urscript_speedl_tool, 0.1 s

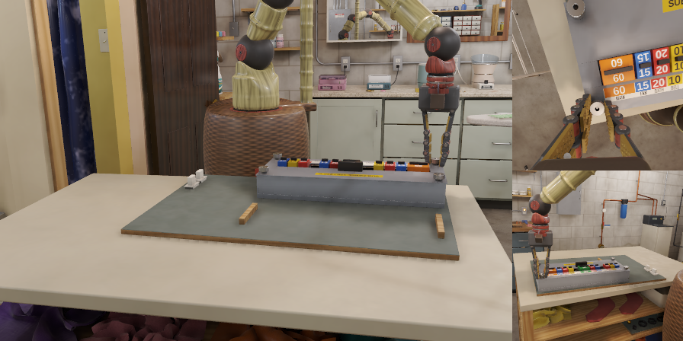R 445 316 1315, 0 100 0, -91 0 40, 22. Camera 410, -1 25 97, 100 3 0

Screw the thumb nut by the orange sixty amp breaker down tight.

speedl(in_tool([-0.001, 0.000, -0.009, 0.00, 0.00, 2.10]), a=5)
rq_move(234)
